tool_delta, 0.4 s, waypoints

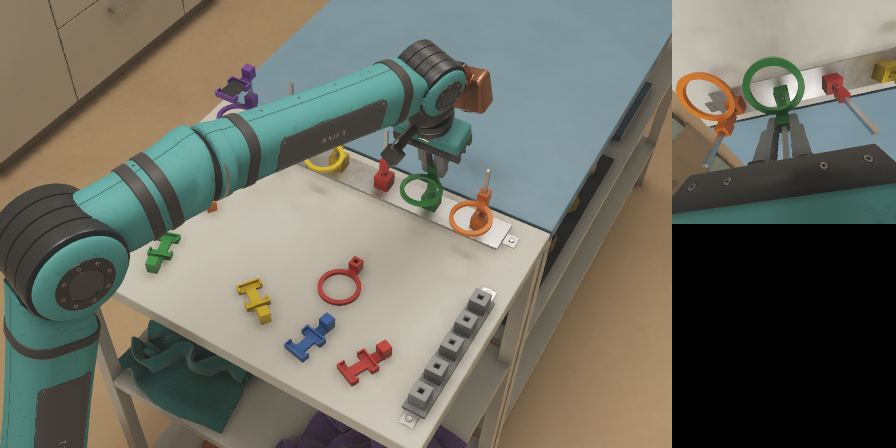R 150 990 1015, 13 97 22, -85 0 52, 16. Camera 1089, -1 74 67, 100 1 0

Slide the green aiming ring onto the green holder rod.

R504501512500500500514
